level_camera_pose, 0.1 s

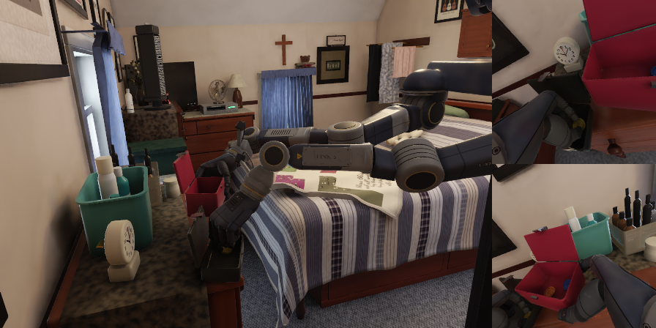R -118 338 853, -6 53 -84, -100 0 7, 80, tips 15 2 125, 24 102 126, 6 91 126, -10 43 56, -22 42 51. L -68 406 684, -9 99 13, 84 0 54, 3, tips 15 -34 124, 16 -61 125, 6 -44 67, -10 -41 60, -21 -40 54. Camera 1365, -2 29 96, 100 5 0
R471584463494553416400500507080t500500500i500500500m500500500r500500500l500500500 L483602421491599513584500554003t500500500i500500500m500500500r500500500l500500500

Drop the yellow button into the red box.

R471584463494553416400500507064t502536497i500491502m501479498l501499500 L483596421490599514584500554000t500495499i500504499l501501501
